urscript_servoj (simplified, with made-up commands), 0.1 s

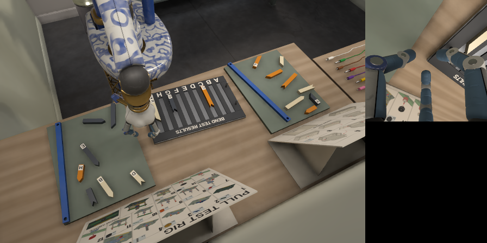R joints 15 24 7 111 -7 46 -98, 480 -77 80, 0 -4 -100, -8 100 -4, 37, tips 0 -27 146, 23 13 146, -23 13 147. Torso joints 557. Base. Camera 846 -123 751, -44 23 -87, 42 91 3
servoj([0.2591, 0.4159, 0.1217, 1.9298, -0.1218, 0.7992, -1.7173])
rq_move(188)
set_thumb([0.000, -0.027, 0.146])
set_index([0.023, 0.013, 0.146])
set_middle([-0.023, 0.013, 0.147])
set_torso([0.557])
set_base([0.000, 0.000, 0.0000])

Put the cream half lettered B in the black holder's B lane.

servoj([0.3268, 0.5129, 0.0916, 1.7717, -0.1084, 0.8429, -1.8914])
set_index([0.022, 0.013, 0.146])
set_middle([-0.024, 0.013, 0.147])
set_torso([0.558])
